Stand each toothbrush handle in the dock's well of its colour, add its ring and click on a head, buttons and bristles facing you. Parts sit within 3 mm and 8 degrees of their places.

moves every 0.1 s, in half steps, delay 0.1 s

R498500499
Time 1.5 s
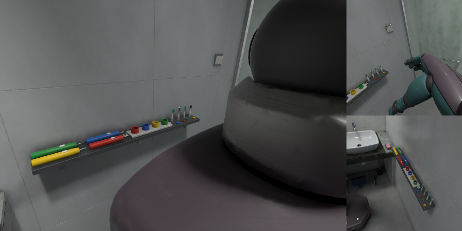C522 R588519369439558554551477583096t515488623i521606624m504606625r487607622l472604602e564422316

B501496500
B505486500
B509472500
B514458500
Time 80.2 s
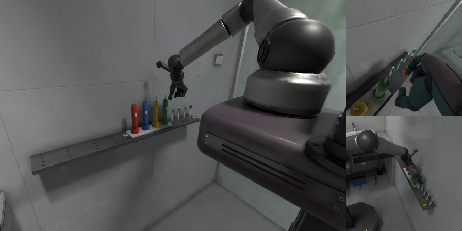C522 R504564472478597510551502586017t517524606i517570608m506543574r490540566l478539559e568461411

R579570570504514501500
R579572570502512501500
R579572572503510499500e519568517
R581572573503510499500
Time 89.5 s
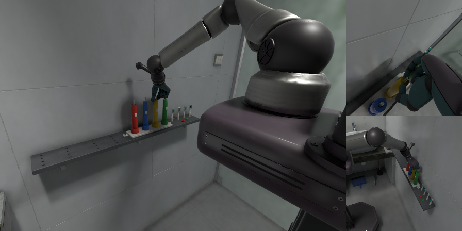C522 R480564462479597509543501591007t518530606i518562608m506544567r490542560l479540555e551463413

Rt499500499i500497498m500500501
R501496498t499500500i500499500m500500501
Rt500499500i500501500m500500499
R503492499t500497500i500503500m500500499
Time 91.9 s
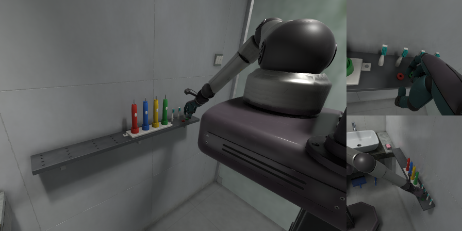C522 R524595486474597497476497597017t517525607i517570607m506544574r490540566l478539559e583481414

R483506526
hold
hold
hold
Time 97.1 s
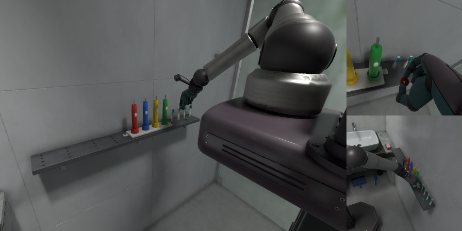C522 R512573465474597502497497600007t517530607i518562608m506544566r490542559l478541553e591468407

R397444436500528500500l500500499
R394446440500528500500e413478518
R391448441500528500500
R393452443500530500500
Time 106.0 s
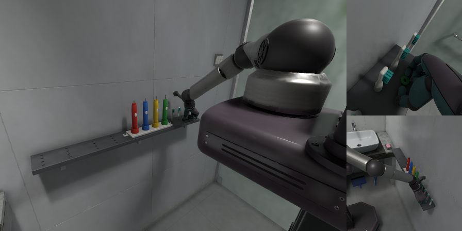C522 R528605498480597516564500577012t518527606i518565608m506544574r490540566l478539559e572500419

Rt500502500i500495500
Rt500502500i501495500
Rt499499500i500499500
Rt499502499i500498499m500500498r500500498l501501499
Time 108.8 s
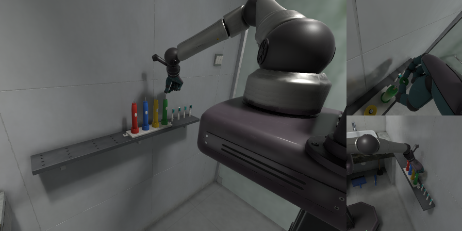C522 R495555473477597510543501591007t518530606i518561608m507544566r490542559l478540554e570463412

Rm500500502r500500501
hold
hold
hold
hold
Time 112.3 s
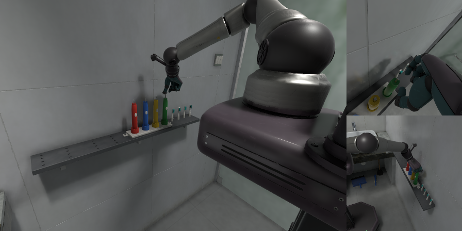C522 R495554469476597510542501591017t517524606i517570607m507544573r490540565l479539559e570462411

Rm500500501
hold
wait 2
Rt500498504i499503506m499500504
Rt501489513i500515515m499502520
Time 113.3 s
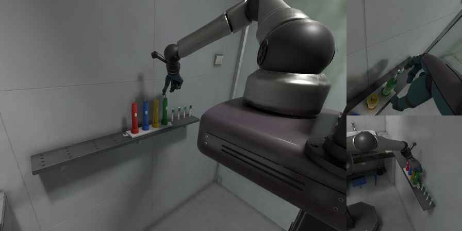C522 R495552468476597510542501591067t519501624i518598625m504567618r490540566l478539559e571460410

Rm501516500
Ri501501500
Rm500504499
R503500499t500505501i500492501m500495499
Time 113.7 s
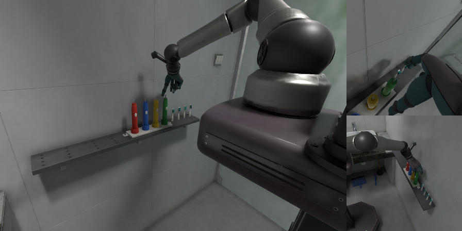C522 R495552468476597510542501591096t515488623i523606624m506605626r490540566l478539559e571460410

R515508505501502503500t500511501i500488501m500489499
R530520517502504505500t500515501i500487500m500488500
R555536532506510508500t500513500i500489500m500487500
R573550545509512512500t500512500i500488500m500487500
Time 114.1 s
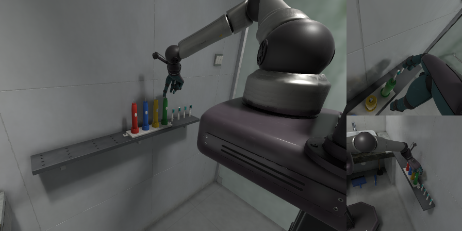C522 R497554469475596511543501590080t515499624i523593625m506596625r490540566l478539559e573460410

R588562552510516514500t500513500i500488500m500488500e553546506
R593566556512518515500t500513500i500489500m500488500e561558507
R596568559513520517500t500511500i500488500m500488500
R595570561515520518500t500509500i500489500m500488500
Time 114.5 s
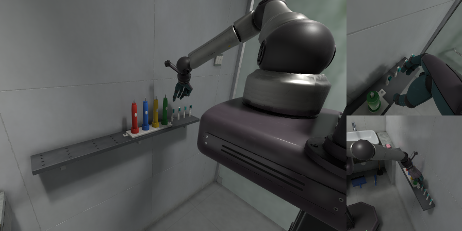C522 R511563478470594518551500586049t515515625i523578625m506580625r490540566l478539559e581467411

R595572561516522520500t500508500i500495500m500495500
R591572560518524521500t500503500i500496500m500495500e556588498
R586572564518524521500t500503500e549600498
R578574568516524520500t500503499i500497499
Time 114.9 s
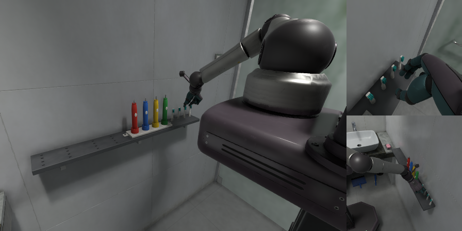C522 R527576490462587530561499579029t515525625i523569626m506569625r490540566l478539559e591480411

R563572575513520517500t500501500i500499500m501500500
R546568575510514514500t500501500m501500500
R524552564
R509536548503504503500m499500500
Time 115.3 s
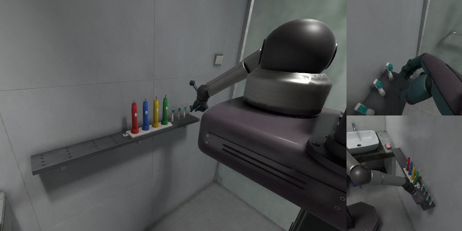C522 R538588503457580542570500571025t515526624i523566625m507567625r490540566l478539559e594496411

R500516525m499500500
hold
hold
hold
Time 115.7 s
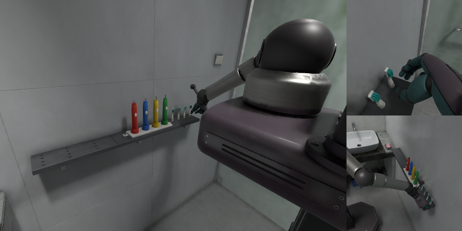C522 R540593509457579544572501570025t515527624i523566626m506567625r490540566l478539559e591502413

hold
hold
R497496497
hold
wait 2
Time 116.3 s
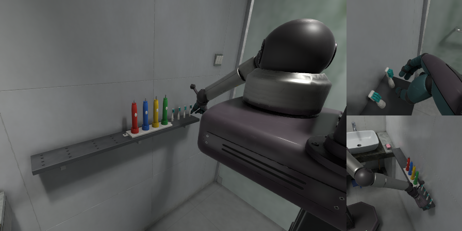C522 R539593509457579544572500570025t515527624i523566626m506567625r490540566l478539559e591502413

R492504506
R485512514
R478518520
R478518520e471530509
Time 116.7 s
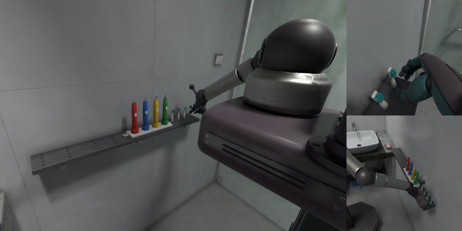C522 R538594511457579544572501570025t515527624i523566626m506567625r490540566l478539559e589503414

R481514519e471526509
R485510514e479522505
R489506507e483512505
hold
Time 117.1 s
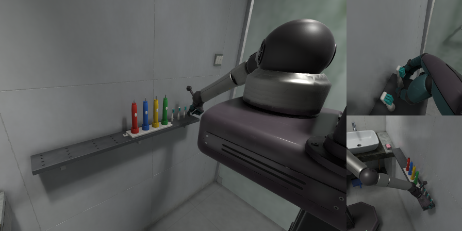C522 R535597515457579544572500570025t515527624i523566626m506567625r490540566l478539559e584507415

hold
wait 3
Rt500505500i500495500m500495500
hold
Rt500505500i500494500m500495500
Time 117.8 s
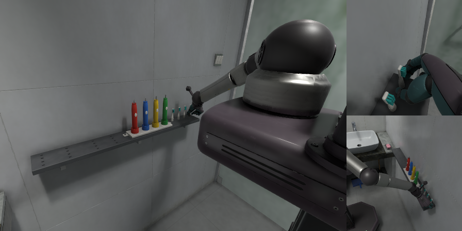C522 R534598515457579544572500570023t515528624i523565626m506566625r490540566l478539559e584507415

Rt500504500i500494500m500495500
Rt500504500i500494500m500495500
Rt500504500i500494500m500495500
Rt500499500i500499500m500495500
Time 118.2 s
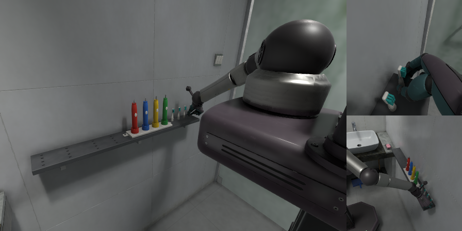C522 R534598515457579544572500570010t515534624i524558626m506559625r490540566l478539559e584507415

Rt500499500m500497500
R499498497t500506498i499495498m500499499
R499498497t501510498i499493498m500497498r500500497l501500497
Rt500506499i500495499m500498499
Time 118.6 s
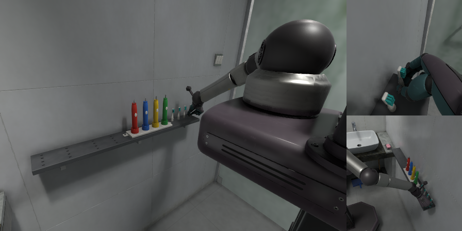C522 R534598515457579544572500570008t515533625i524557626m506556626r490540566l478539559e584507415

Rt501506499m500497499r500500497
Rt501506498i499495498m500497498r500500497l500500498
Rt501507498l500500498
Rr500501497l500501498
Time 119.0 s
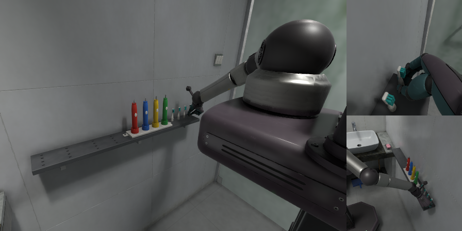C522 R534598515457579544572500570007t515534625i524556626m506557625r490540562l479539556e584507415

hold
R499490497r500501498l500501498
R499476497
R500460494t501508498r500501499l500501499
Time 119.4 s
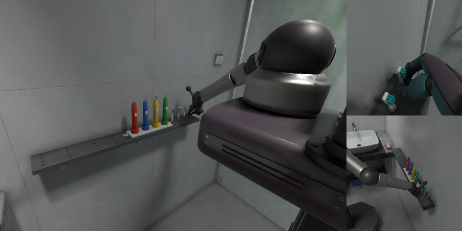C522 R534597515457579544572500570007t515534625i524556626m506557625r490541559l478540554e584507415

R502448488
R503444473t502508498r500501499
R503444456l500500499
R494446439
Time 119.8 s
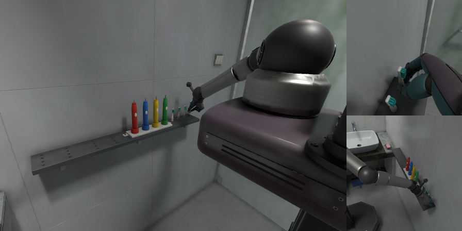C522 R534590513457579544572500570007t515535625i524556626m506557625r490542558l478541553e586501415

R485444427t501509497i498494498r499500499e535454485
R467442419m500496499e526452486
R450438413498500499500r500501499l500501499e512448489
R436436410r500501499e498448495
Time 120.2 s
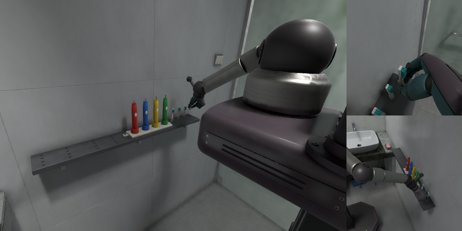C522 R532581502457579544572500570006t515535624i524556626m506557625r490542557l478541552e592492412

R428436409498498499500e485450499
R421438411498498499500e476450502
R420440413e466456505
R418440414496498499500e462460506
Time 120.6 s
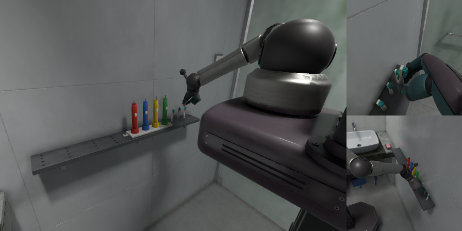C522 R520570487457579543572501570006t515535624i524556626m507556625r490543556l478542551e591483412

R418440414e459466507
R416442413e452470509
R413446415499498497500e441470511
R408450417e432474512
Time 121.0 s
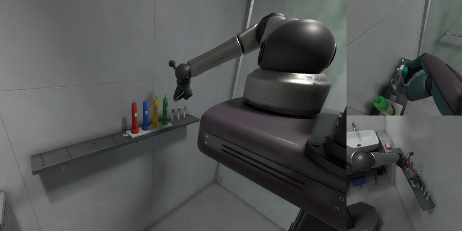C522 R506560473457580542571501570006t515535624i524556626m507556625r490543556l478542551e584476413

R406454418e423480513
R403458421498500499500e419488514
R400462423496500499500e413490512
R396470428e403500511
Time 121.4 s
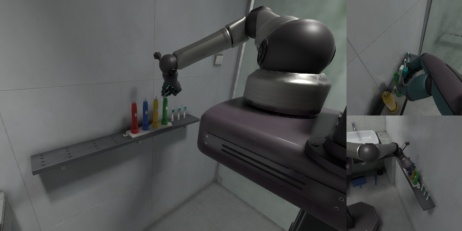C522 R490552459458581541571501571006t515535624i524556626m507556625r490543556l478542551e572473415

R391478430e396506508
R391486436e392512505
R393494443500498500500e392516500
R408500453e406518497
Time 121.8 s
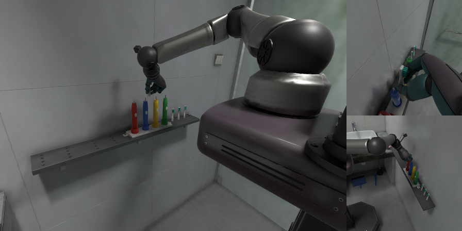C522 R471547447459582540571502571006t515535624i524556626m507556625r490543556l478542551e554473417

R430502465e428514494
R457502478e455510495
Re477510498
hold
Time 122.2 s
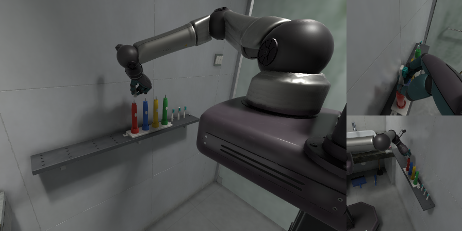C522 R457548440458582539570501571006t515535624i524556626m507556625r490543556l478542551e541475416

hold
R503498499
hold
hold
hold
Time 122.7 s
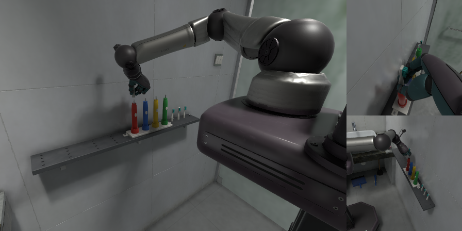C522 R456548440458582539570501571006t515535624i524556626m507556625r490543556l478542551e540476416

R504498499
hold
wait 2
R503502499503500497500
R503506499506498496500
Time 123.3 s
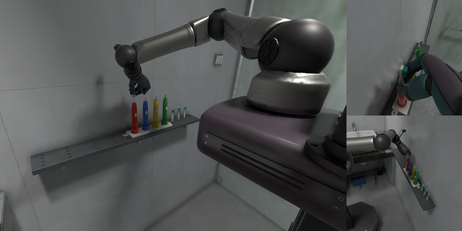C522 R456548440458582539570501571006t515535624i524556626m507556625r490543556l478542551e540476416

R501512498506496494500
R503516499
R503518499503498497500
R503520499
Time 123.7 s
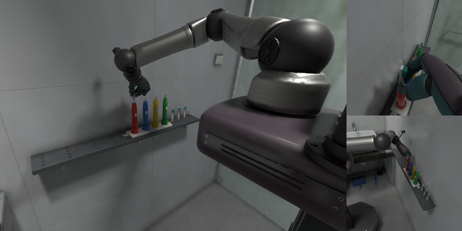C522 R456550440460582541569497573006t515535624i524556626m507556625r490543556l478542551e538476416

R503518497
R501516496
hold
R501506498
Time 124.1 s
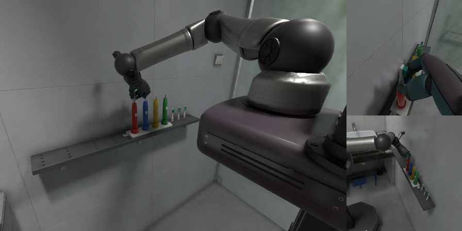C522 R456553440460582542569496573006t515535624i524556626m507556625r490543556l478542551e537478416

hold
hold
hold
R503498499t501507498i499495498m499498499
Rt500502500i500498500m500499500
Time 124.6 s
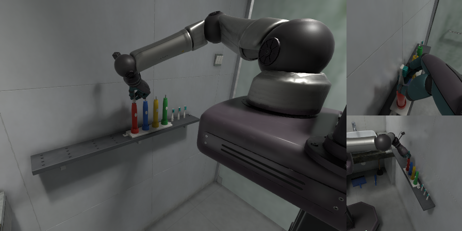C522 R456554440460582542569496573006t515535624i524556626m507556625r490543556l478542551e537478416

R503496499t500499500i500501500m500501500
R505494498t500497500i500503500m501503500
R515490486t500495500i500505500m500505500
R528486476t500491500i500511499m500510500r500498503l501498502
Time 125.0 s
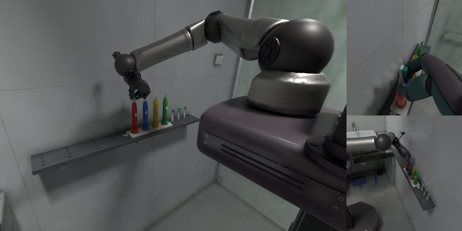C522 R457553440460582542569496573011t515532624i524559626m507558625r490543556l478542551e537478416

R540488472t500495500i500508499r500499503l500499503
R547494480r500498506l500499504
R556510503i500501500r500499504l500499503
R566526523l501498504e556508509
